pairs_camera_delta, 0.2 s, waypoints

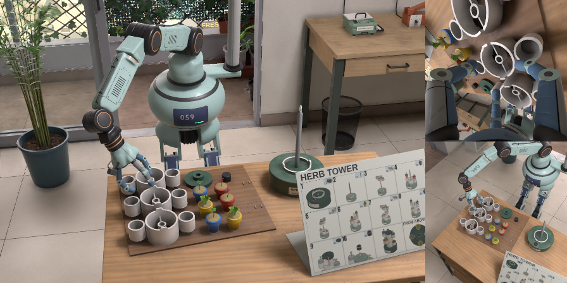R -224 130 1746, 51 77 39, -58 -3 82, 74, tips 0 -45 147, 39 23 146, -39 23 147. Base. Camera 1142, -2 -85 -52

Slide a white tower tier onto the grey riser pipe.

position x=-31 y=+15 z=-1 rotation rx=-3.6 ry=+1.1 rz=+0.3 thumb thumb_x=+0 thumb_y=+0 thumb_z=+0 index index_x=+0 index_y=+0 index_z=+0 middle middle_x=+0 middle_y=+1 middle_z=+0 | base forward=+0 left=+0 turn_left=+0.0
